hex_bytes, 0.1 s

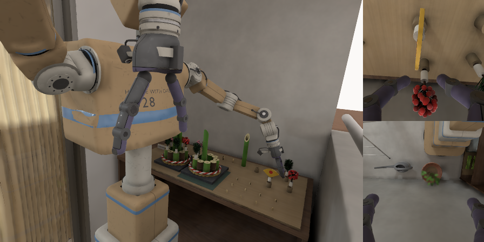R -35 95 310, 0 100 0, 59 0 81, 126, tips 0 -74 146, 0 74 147. L 536 457 909, 37 91 -18, 44 1 90, 38, tips 0 28 146, 0 -27 146. Base. Camera 560, 1 23 97, 100 -5 0

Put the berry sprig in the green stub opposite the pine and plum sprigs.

8008008008008008000008008008008008008007CE800868800800800BE28007C680180083C800800800800
